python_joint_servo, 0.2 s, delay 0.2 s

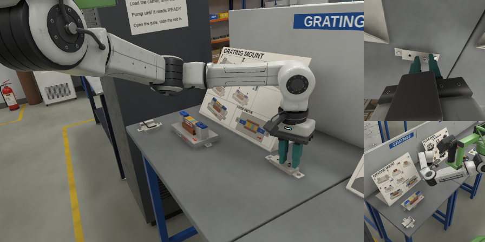R joints -52 64 88 85 -65 -90 -62, 826 38 33, 0 -1 -100, 50 -87 0, 24. Torso joints 485. Base. Camera 425 -443 447, 21 88 -42, 95 -28 -11
arm.servo_j([-0.911, 1.121, 1.535, 1.483, -1.126, -1.563, -1.085])
arm.gripper.move(0.024)
torso.move(0.485)
base.move(0.000, 0.000, 0.000)

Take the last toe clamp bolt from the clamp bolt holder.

arm.servo_j([-0.910, 1.115, 1.539, 1.484, -1.111, -1.558, -1.097])
arm.gripper.move(0.000)
